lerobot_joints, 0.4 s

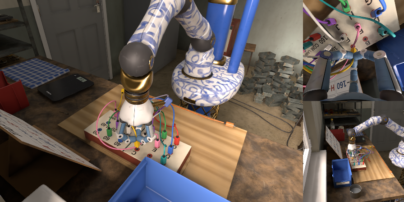R joints 9 49 22 65 -19 71 -11, 639 28 99, -2 -2 -100, 91 42 -2, 1, tips 0 -8 133, 6 3 131, -9 6 133. Torso joints 575. Base. Camera 968 264 521, -71 -41 -58, -52 85 3
{"j1.pos": 8.5, "j2.pos": 48.9, "j3.pos": 22.4, "j4.pos": 64.9, "j5.pos": -18.8, "j6.pos": 70.6, "j7.pos": -11.5, "grip.pos": 1, "thumb_x.pos": 0.0, "thumb_y.pos": -8.4, "thumb_z.pos": 133.2, "index_x.pos": 6.0, "index_y.pos": 3.2, "index_z.pos": 131.5, "middle_x.pos": -8.6, "middle_y.pos": 6.4, "middle_z.pos": 133.5, "t1.pos": 575.4, "forward.pos": 0.0, "left.pos": 0.0, "turn_left.pos": 0.0}

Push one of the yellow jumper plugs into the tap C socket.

{"j1.pos": -1.5, "j2.pos": 66.1, "j3.pos": 18.9, "j4.pos": 27.4, "j5.pos": -22.1, "j6.pos": 100.0, "j7.pos": -15.2, "grip.pos": 4, "thumb_x.pos": 0.0, "thumb_y.pos": 7.8, "thumb_z.pos": 120.4, "index_x.pos": -11.1, "index_y.pos": -6.6, "index_z.pos": 115.5, "middle_x.pos": 11.4, "middle_y.pos": -6.5, "middle_z.pos": 114.5, "t1.pos": 575.5, "forward.pos": 0.1, "left.pos": 0.2, "turn_left.pos": 0.0}
